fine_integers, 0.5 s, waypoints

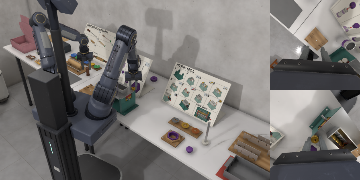R 388 -197 151, 0 0 -100, -58 81 0, 26. L 382 200 197, 0 -1 -100, 47 -88 1, 40. Base. Camera -879 -945 1148, 71 41 -57, 50 -87 0
38767,-19721,15095,9580,-29910,11,2636,38207,20007,19735,30422,7593,4,4040,0,0,0

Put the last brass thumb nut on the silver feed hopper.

38752,-19708,14973,3313,-31254,129,110,38232,19994,19691,30426,7593,1,4040,11,-4,7
